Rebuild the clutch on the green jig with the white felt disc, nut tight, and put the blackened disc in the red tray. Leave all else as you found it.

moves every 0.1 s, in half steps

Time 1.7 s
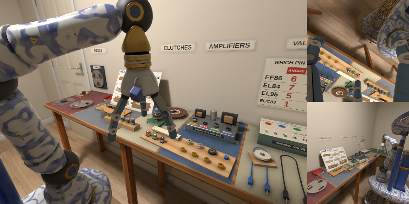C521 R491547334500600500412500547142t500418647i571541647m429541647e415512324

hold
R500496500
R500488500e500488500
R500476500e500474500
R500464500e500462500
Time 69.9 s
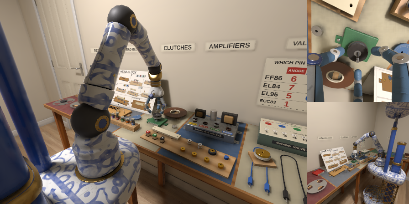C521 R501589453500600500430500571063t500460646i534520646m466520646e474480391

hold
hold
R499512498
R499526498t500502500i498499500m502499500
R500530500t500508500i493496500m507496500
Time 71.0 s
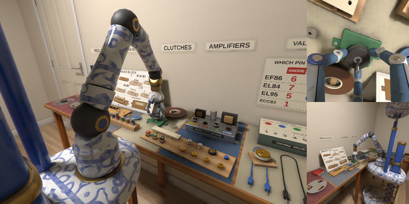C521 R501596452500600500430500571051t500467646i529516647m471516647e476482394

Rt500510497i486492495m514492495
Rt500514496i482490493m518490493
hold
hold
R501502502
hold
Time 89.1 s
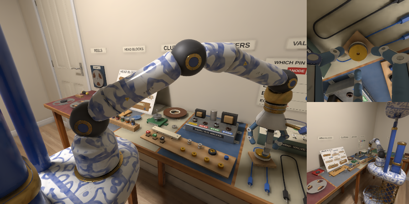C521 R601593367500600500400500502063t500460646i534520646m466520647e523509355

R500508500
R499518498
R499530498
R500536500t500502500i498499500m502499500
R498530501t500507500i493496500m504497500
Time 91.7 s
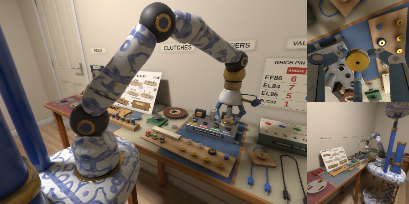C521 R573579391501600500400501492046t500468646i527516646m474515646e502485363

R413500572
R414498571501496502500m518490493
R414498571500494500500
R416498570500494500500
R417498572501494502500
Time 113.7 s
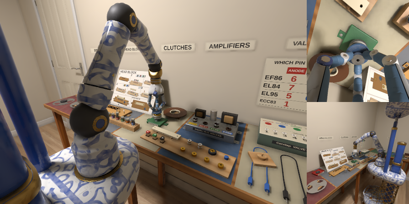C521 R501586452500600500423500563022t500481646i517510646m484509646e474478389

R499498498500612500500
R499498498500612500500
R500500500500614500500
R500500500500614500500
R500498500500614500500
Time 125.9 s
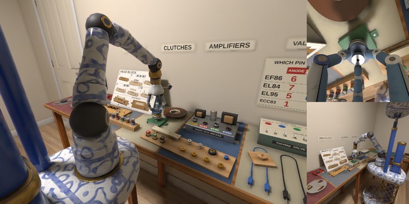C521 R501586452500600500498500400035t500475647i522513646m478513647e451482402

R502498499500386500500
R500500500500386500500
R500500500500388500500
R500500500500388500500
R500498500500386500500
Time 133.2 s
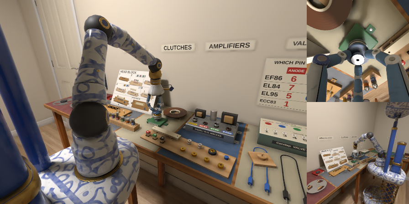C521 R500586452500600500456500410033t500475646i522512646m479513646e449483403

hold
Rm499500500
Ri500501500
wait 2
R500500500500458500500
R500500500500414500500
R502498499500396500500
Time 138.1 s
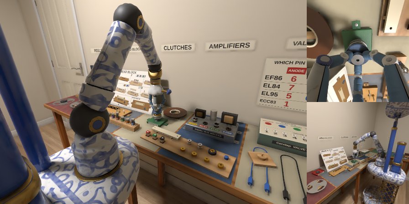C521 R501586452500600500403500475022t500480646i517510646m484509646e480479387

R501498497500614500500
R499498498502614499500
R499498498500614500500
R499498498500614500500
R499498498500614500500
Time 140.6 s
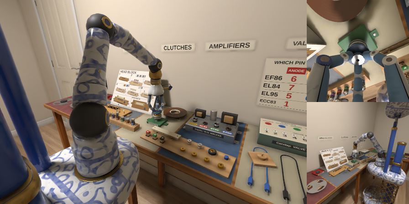C521 R500587453499600500475500403022t500481646i517510646m485509646e451482402

R500498500499568498500t500503499i496498498m504497498
Rt500499500i500501500m499500500
R500498500500504500500t500499500i500502500m498499500
Rt500498500i500502500m498499500
Rt500498500i501502500m498500500
Rm498501499
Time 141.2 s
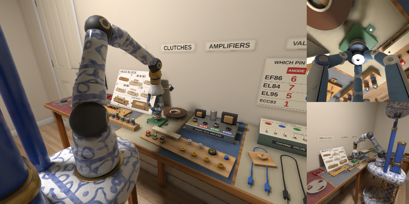C521 R500586453500600500456500410029t500477646i520511646m482511646e449483403

hold
Ri501501500m497501500
Rt500499500i501501500m497501501
Rt500498500i502501500m497501501
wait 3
R500500500500464500500
R500500500500426500500
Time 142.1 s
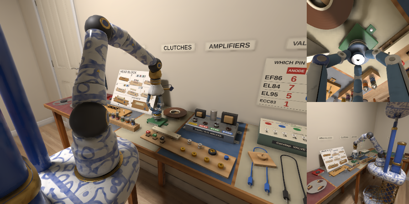C521 R500586453500600500465500406034t500475646i522513646m478513647e450483403

R500498500500410500500
R500498500500410500500t500502500i498499500m502498500
R499500498500410500500t500504500i496498500m504497500
R500500500500416500500
R500500500500448500500t500504501i496498501m505498500
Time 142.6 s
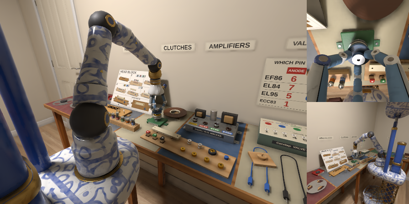C521 R500586452500600500544500410028t500478646i519511646m481510647e455481400

R500500500500480500500t500504501i496497500m504498500
Rt500499500i499499499m502499499
Rt500508495i487492493m513493493
Rt500517490i477486485m523487485
Rt500523487i471483479m529484479
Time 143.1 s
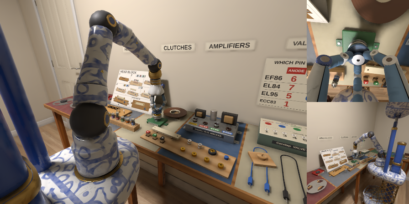C521 R501587452500600500551500414022t500481645i517510646m484509646e456481399

Ri471483479m529484479
hold
R498496501
R498494501
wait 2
R500494500501514502500
R500494500501528502500
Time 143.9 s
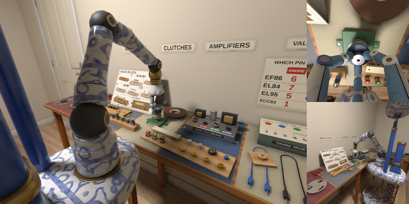C521 R500587452500600500545500411021t500482645i517510646m485509646e455481399

R498496501502534499500
R499496503502534499500
R501496502500534500500
R501496502500534500500i469486479m525481480
R501496502500534500500
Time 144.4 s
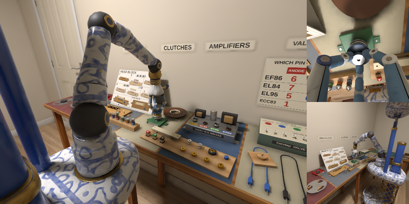C521 R500587453500600500517500401021t500482645i519507646m487512645e454481400

R500496500500536500500i467488479m524478480
R500496500500536500500
R500496500500534500500t500520489i466491479m522475480
R500496500500534500500
R500496500500532500500i465493479m522474479
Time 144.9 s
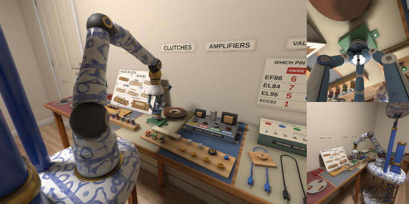C521 R500587453500600500485500401021t500482645i520505645m487512645e452482402

R500496500500526500500
R500496500500518500500i464495479m522474479
R499496498500514500500t501520489i463496478e490502506
R501496497500512500500
R499496498500512500500
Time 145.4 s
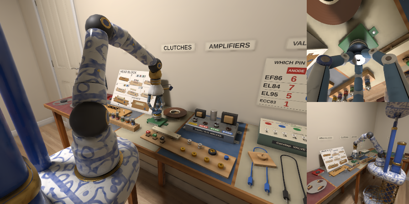C521 R500587453500600500472500404021t500482645i519505645m486510645e450483403

R499496498499512498500t501520489i463497478m523475479
R499496498499512498500
R499498498500514500500t501520489i462498478
R501498497500514500500
R499498498500496500500t501520489i462499478m523475478
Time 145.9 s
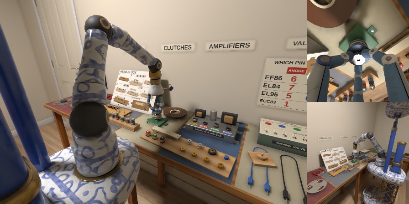C521 R500587453500600500464500407021t500482645i519506645m486510645e449483404

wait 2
Rt501520490i462499478m523475479
Rt501520490
Rt501511495i476497489m515485490
Rt500501499i498500499m502498499
Rt500499500i501500500m499500500
R500498500t500499500i501501500m499500500
R500492500t500499500i500502500m498500500
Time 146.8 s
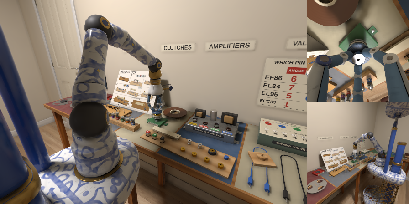C521 R500586453500600500467500406026t500479646i522506646m483510646e449483403

R500476500t500498500i500502500m498501500
R498454497t500491500i505507500m491505500
R497428490t500485500i511510500m486508500
R489418477t500486500i511510500m486508500
R478426455t500491500
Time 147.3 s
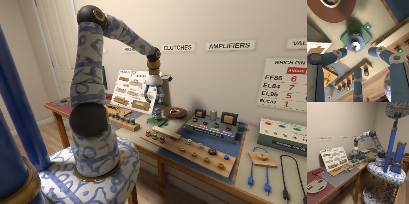C521 R498570449500600501467501406054t500465646i531517646m470517646e448477395

R472444445t500496501i503503500
R476468451
R483486468
hold
R498498497
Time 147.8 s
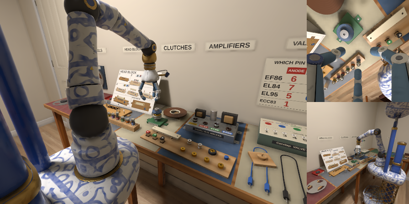C521 R494564440500600500467501406060t500462647i533518646m467519646e447471381

R500500500
hold
hold
hold
hold
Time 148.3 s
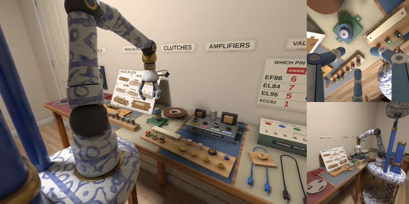C521 R494564440500600500467500406060t500462647i533518646m467519646e447471381

hold
hold
hold
hold
hold
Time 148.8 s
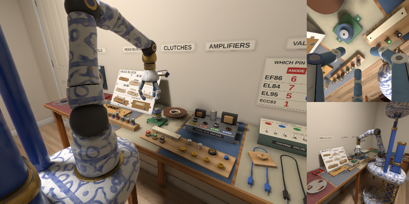C521 R494564440500600500467500406060t500462647i533518646m467519646e447471381

done
